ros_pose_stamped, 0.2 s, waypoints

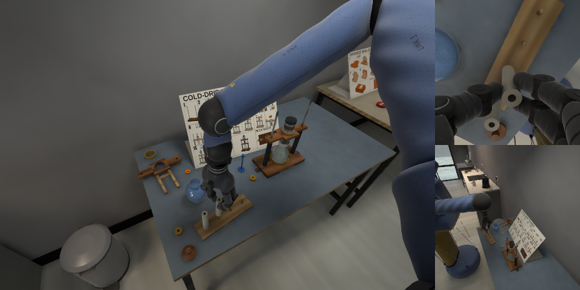R 517 -88 140, 0 -1 -100, -67 -74 0, 9, tips 0 -15 176, 15 15 178, -15 16 178. Base. Head -10 43. Camera 138 -19 775, 72 -13 -69, -18 -98 0
pose: {position: {x: 0.5170, y: -0.0881, z: 0.1398}, orientation: {x: 0.932, y: -0.361, z: 0.002, w: 0.002}}
gripper: {position: 0.0085}
thumb: {thumb_x: 0.0000, thumb_y: -0.0154, thumb_z: 0.1761}
index: {index_x: 0.0152, index_y: 0.0154, index_z: 0.1776}
middle: {middle_x: -0.0152, middle_y: 0.0159, middle_z: 0.1780}
base: {forward: 0.0000, left: 0.0000, turn_left: 0.000}
head: {pan: -0.178, tilt: 0.752}

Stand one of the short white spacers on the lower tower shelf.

pose: {position: {x: 0.5287, y: -0.1081, z: 0.1657}, orientation: {x: 0.933, y: -0.361, z: 0.001, w: 0.003}}
gripper: {position: 0.0000}
thumb: {thumb_x: 0.0000, thumb_y: -0.0077, thumb_z: 0.1727}
index: {index_x: 0.0152, index_y: 0.0104, index_z: 0.1753}
middle: {middle_x: -0.0152, middle_y: 0.0093, middle_z: 0.1754}
